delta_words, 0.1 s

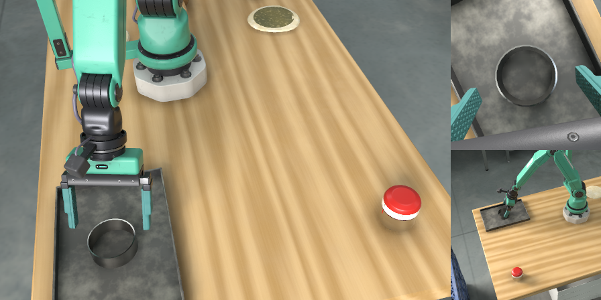R -213 651 485, -5 91 -40, -100 -5 1, 110. Camera 1595, -3 71 70, 100 4 0

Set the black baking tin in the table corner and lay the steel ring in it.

R right 3 up 45 away 22 tipnear 11 tipleft 1
